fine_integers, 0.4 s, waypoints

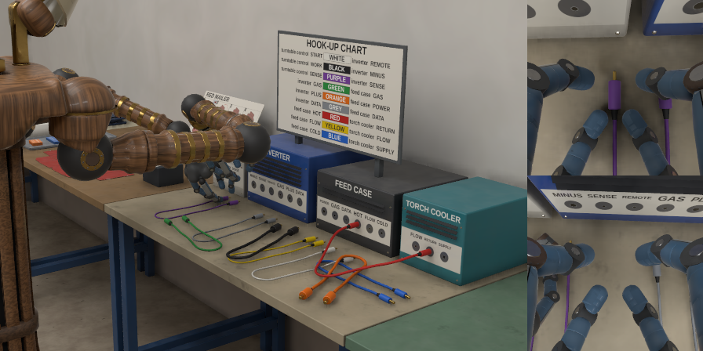R 776 143 146, 57 3 -82, -55 -73 -41, 48, tips 0 -42 179, 42 0 179, 0 25 179, -25 0 179. L 810 293 32, 57 0 -82, 57 -72 40, 47, tips 0 42 179, 42 0 179, 0 -25 179, -25 0 179. Base. Camera -653 -1921 821, 58 77 -26, 80 -60 1
77646,14282,14616,-25947,10164,-7974,4808,0,-4229,17907,4195,-28,17895,25,2538,17899,-2503,-49,17860,81035,29273,3166,25997,10448,8108,4742,0,4208,17902,4238,15,17897,-11,-2494,17853,-2503,12,17909,0,0,0

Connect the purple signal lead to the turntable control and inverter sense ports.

77564,14301,14678,-25942,10164,-7971,4778,0,-4197,17827,4229,-28,17906,19,2506,17885,-2483,-17,17795,80953,29374,1638,25963,10447,8171,4838,0,4261,17945,4204,10,17886,-125,-2635,18019,-2758,-198,18034,3,-2,1
